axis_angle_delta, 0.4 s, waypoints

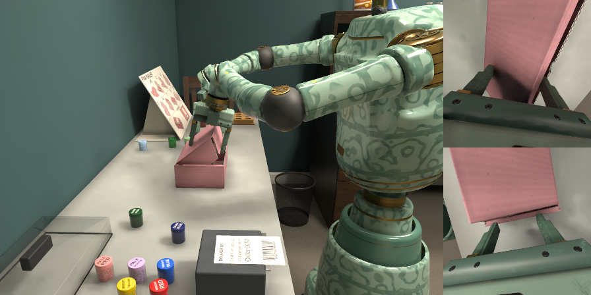R 566 -118 860, 1 38 -93, 100 -4 0, 70. L 565 30 884, 24 0 -97, -97 2 -24, 85. Base. Camera 493 957 1207, 3 -94 -33, -100 -3 -1

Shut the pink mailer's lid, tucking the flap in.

right position: 0.0 0.0 -0.4; rotation: -0.83 0.55 -0.10 0.1; gripper: 7.0
left position: -0.2 0.0 -0.7; rotation: 0.09 1.00 0.00 2.3; gripper: 8.3
base: 0.0 0.0 0.0
